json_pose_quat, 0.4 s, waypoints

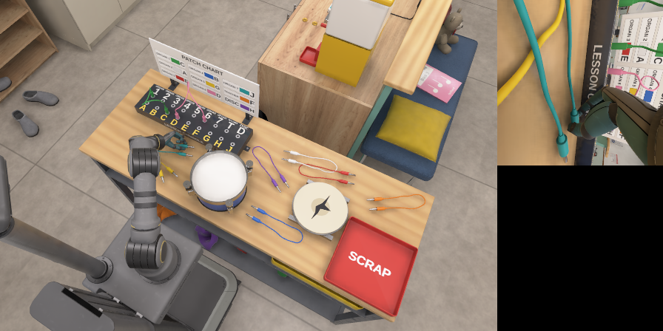R 510 217 11, 22 -67 -71, 95 31 0, 6, tips 12 27 105, 13 54 106, 5 37 63. Base. Camera 10 -379 1259, 39 22 -89, 48 -88 0
{"arm": {"position": [0.510, 0.217, 0.011], "rotation": [0.310, 0.542, 0.748, -0.226], "gripper": 0.006, "thumb": [0.012, 0.027, 0.105], "index": [0.013, 0.054, 0.106], "middle": [0.005, 0.037, 0.063]}, "base": [0.000, 0.000, 0.000]}

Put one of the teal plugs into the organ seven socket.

{"arm": {"position": [0.510, 0.217, 0.010], "rotation": [0.309, 0.542, 0.748, -0.226], "gripper": 0.000, "thumb": [0.013, 0.038, 0.101], "index": [0.015, 0.039, 0.101], "middle": [0.005, 0.037, 0.062]}}
